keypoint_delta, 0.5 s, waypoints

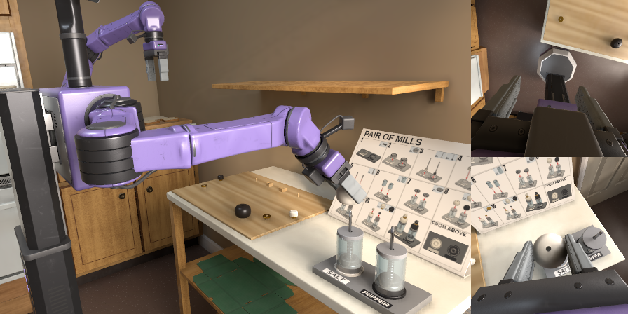R 234 270 722, 63 74 22, 32 1 -95, 51. L -281 19 1297, 0 100 0, 60 0 -80, 94. Base. Camera 475, -1 24 97, 100 5 0

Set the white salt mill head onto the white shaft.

R502513494505500488497499509 L500500500 B500500500
